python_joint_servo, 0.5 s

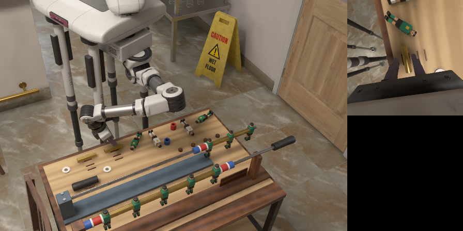R joints 14 104 95 127 69 99 151, 355 -284 78, 15 40 -91, 94 -34 0, 34. Torso joints 586. Base. Camera 1338 -1047 1371, -47 57 -68, 75 66 4
arm.servo_j([0.245, 1.820, 1.654, 2.223, 1.204, 1.736, 2.627])
arm.gripper.move(0.034)
torso.move(0.586)
base.move(0.000, 0.000, 0.000)

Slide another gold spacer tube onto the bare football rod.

arm.servo_j([0.263, 1.764, 1.747, 2.226, 1.298, 1.690, 2.613])
arm.gripper.move(0.000)
